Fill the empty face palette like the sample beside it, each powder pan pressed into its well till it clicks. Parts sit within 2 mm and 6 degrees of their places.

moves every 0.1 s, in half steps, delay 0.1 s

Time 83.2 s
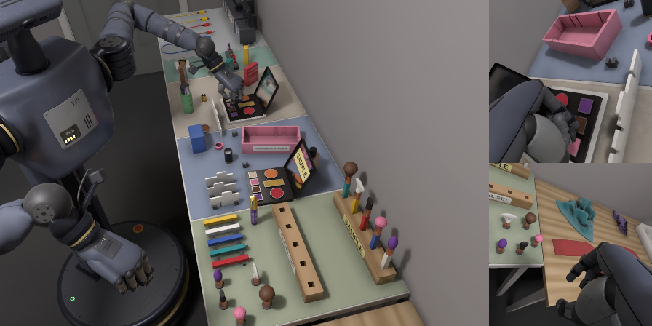C545 R438674347500600500594500465016t515525624i515569626m507544574r490540566l478540559e342647326 L476721546501600500414501552000t521456580i517454624m506456575r490460566l478461560e386648588

L496530501i500498501
Li499495502
Li499494502
Li499495502
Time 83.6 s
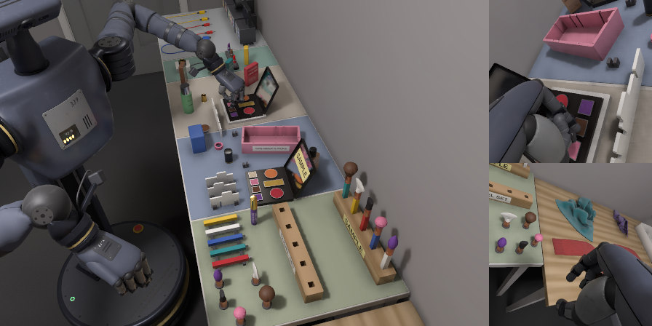C545 R437675347500600501594500465016t515525624i515569626m507544574r490540566l478540559e342647326 L477722546503600499414502551000t521456580i518457623m506456575r490460566l478461560e387648588

L492524503
L492508503i499492503
L493490509
L490484531i499493502e472500496
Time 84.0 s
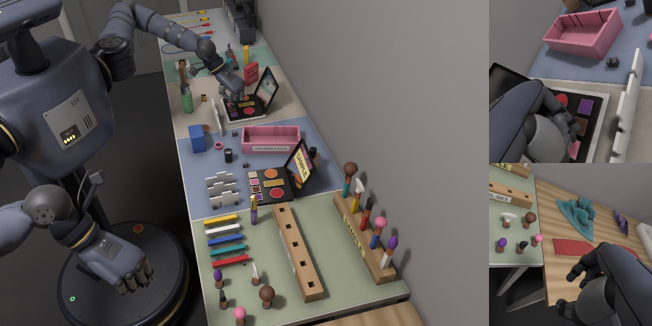C545 R438675347500600501594500465016t515525624i515569626m507544574r490540566l478540559e342647326 L477721546501600500414501552000t521456580i518454624m506456575r490460566l478461560e387648588

L487488549i499498500
L489502537i500501500
L496518514i500501500
L502528502
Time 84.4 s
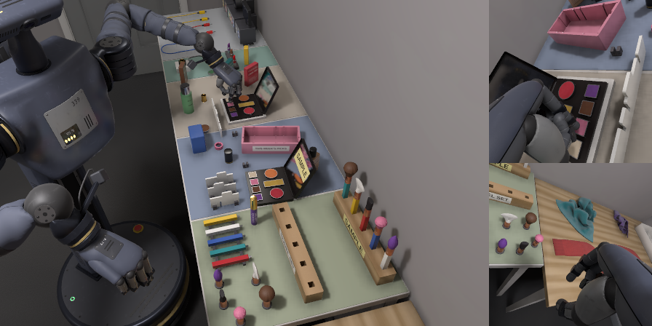C545 R438674348500600500594500465016t515525624i515569626m507544574r490540566l478540559e342647326 L474720554500600500414500551000t521456580i517452625m506456575r490460566l478461560e381648587

L502530500
L496530501
Li499497501
hold
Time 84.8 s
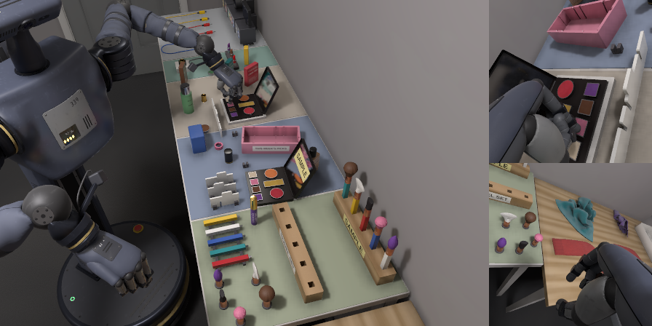C545 R437675347500600501594500465016t515525624i515569626m507544574r490540566l478540559e342647326 L475722554502600500414502551000t521456580i518457623m506456575r490460566l478461560e382649587

Li499496501
L494526503
L492506503i499495502
L491488509i499493502
